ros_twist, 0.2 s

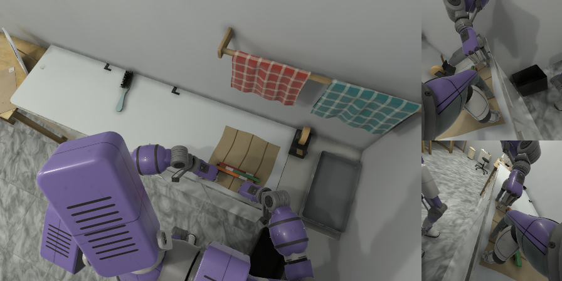R 340 -171 813, 0 -2 -100, 21 98 -2, 21, tips 15 21 124, 15 71 126, 6 43 74, -10 41 66. L 350 10 812, 0 2 -100, -15 99 2, 21, tips 15 -22 124, 15 -72 125, 6 -43 74, -10 -40 66. Base. Camera 144 -190 1965, 30 21 -93, 39 -92 -8

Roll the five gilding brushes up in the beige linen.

right_twist: {linear: {x: 0.001, y: 0.016, z: 0.003}, angular: {x: 0.00, y: 0.00, z: 0.00}}
right_gripper: {position: 0.015}
right_thumb: {thumb_x: 0.001, thumb_y: 0.014, thumb_z: -0.003}
right_index: {index_x: -0.002, index_y: -0.014, index_z: 0.000}
right_middle: {middle_x: 0.000, middle_y: 0.000, middle_z: 0.000}
right_ring: {ring_x: 0.000, ring_y: 0.000, ring_z: 0.000}
left_twist: {linear: {x: 0.002, y: -0.014, z: 0.003}, angular: {x: 0.00, y: 0.00, z: 0.00}}
left_gripper: {position: 0.014}
left_thumb: {thumb_x: 0.000, thumb_y: -0.012, thumb_z: 0.000}
left_index: {index_x: 0.000, index_y: 0.013, index_z: 0.001}
left_middle: {middle_x: 0.000, middle_y: 0.000, middle_z: 0.000}
left_ring: {ring_x: 0.000, ring_y: 0.000, ring_z: 0.000}
cmd_vel: {linear: {x: 0.000, y: 0.000}, angular: {z: 0.00}}
